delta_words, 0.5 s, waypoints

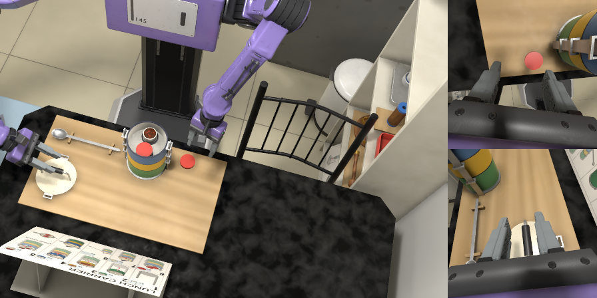R -310 1551 684, 79 59 -18, -23 0 -97, 38. L 123 1522 749, -11 97 -21, -87 1 49, 63. Base. Camera 2426, 11 89 44, 99 -12 0

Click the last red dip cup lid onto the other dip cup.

R down 1 tipaway 0 L left 39 down 93 away 3 tipnear 1 cw 5 tipleft 1 B500500500
